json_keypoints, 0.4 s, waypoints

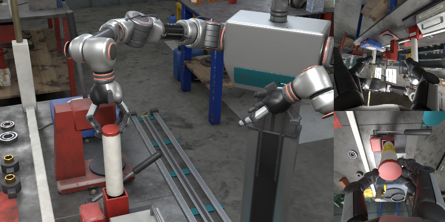R 733 -316 385, 4 8 -100, -73 68 3, 49, tips 0 -32 144, 23 25 146, 0 35 147, -23 26 146. L 509 38 397, -1 -77 -64, 100 -2 0, 76, tips 0 48 145, 23 -103 129, 0 -46 147, -23 -102 129. Base. Camera 1754 364 1074, -80 -38 -46, -43 90 0
{"right": {"points": [727.7, -325.9, 504.9, 758.1, -339.4, 384.5, 707.8, -292.3, 386.3], "thumb": [0.0, -32.1, 144.3], "index": [23.0, 25.4, 145.6], "middle": [0.0, 34.5, 146.6], "ring": [-23.0, 26.4, 145.9]}, "left": {"points": [510.7, 129.7, 474.5, 557.2, 36.8, 397.6, 461.7, 38.4, 397.4], "thumb": [0.0, 47.5, 145.1], "index": [23.0, -102.6, 129.1], "middle": [0.0, -45.7, 147.0], "ring": [-23.0, -102.3, 129.5]}, "base": [0.0, 0.0, 0.000]}

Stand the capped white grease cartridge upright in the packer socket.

{"right": {"points": [726.9, -323.8, 448.6, 752.0, -332.2, 328.5, 712.6, -295.3, 329.8], "thumb": [0.0, -1.9, 134.1], "index": [23.0, 13.7, 142.5], "middle": [0.0, 8.7, 138.8], "ring": [-23.0, 13.6, 142.6]}, "left": {"points": [510.1, 129.9, 474.7, 556.9, 37.0, 397.8, 460.7, 38.6, 397.6], "thumb": [0.0, 48.1, 145.1], "index": [23.0, -102.7, 129.0], "middle": [0.0, -46.0, 147.0], "ring": [-23.0, -102.3, 129.6]}}
